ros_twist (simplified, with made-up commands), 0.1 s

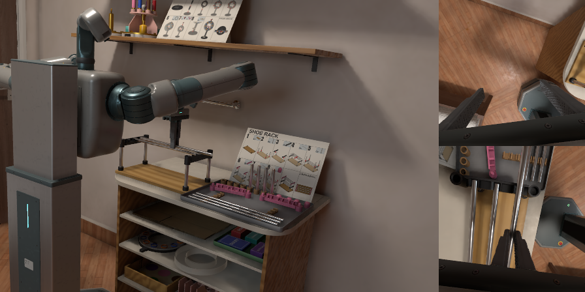R 467 -111 197, 0 -1 -100, -100 5 0, 12. L 419 482 260, 0 0 -100, 39 -92 0, 128. Base. Camera -956 -1132 602, 85 47 -22, 50 -86 8

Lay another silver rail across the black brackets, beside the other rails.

right_twist: {linear: {x: 0.011, y: 0.206, z: -0.005}, angular: {x: 0.00, y: 0.00, z: 0.00}}
right_gripper: {position: 0.000}
left_twist: {linear: {x: 0.000, y: 0.000, z: 0.000}, angular: {x: 0.00, y: 0.00, z: 0.00}}
left_gripper: {position: 0.128}
cmd_vel: {linear: {x: 0.000, y: 0.000}, angular: {z: 0.00}}
